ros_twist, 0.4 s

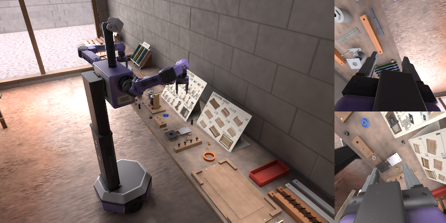R 473 -258 314, -1 -1 -100, 86 -51 0, 64. L 329 501 288, 0 1 -100, -79 62 0, 69. Base. Camera -500 -1548 1131, 46 71 -52, 84 -55 -1

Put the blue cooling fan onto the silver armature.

right_twist: {linear: {x: -0.016, y: 0.156, z: -0.175}, angular: {x: 0.01, y: -0.01, z: 0.76}}
right_gripper: {position: 0.064}
left_twist: {linear: {x: 0.000, y: 0.000, z: 0.000}, angular: {x: 0.00, y: 0.00, z: 0.00}}
left_gripper: {position: 0.069}
cmd_vel: {linear: {x: 0.000, y: 0.000}, angular: {z: 0.000}}
